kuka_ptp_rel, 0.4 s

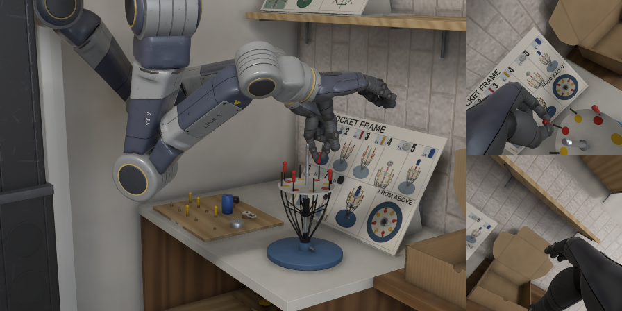R joints -74 15 135 137 45 -78 -46, 380 -360 377, 57 -9 -82, 81 -14 57, 96, tips 15 -12 123, 21 106 124, 4 106 125, -13 107 122, -28 104 102. L joints -7 47 -42 66 12 -69 30, 588 -70 232, 0 0 -100, -95 31 0, 0, tips 15 -37 124, 16 -55 126, 6 -45 63, -10 -43 56, -22 -42 51. Torso joints 716. Base. Camera -487 -1110 597, 60 76 -24, 78 -62 0

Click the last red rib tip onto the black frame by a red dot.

L: PTP_REL {A1 -0.49, A2 -0.49, A3 -0.11, A4 -1.44, A5 -0.47, A6 1.67, A7 0.34}
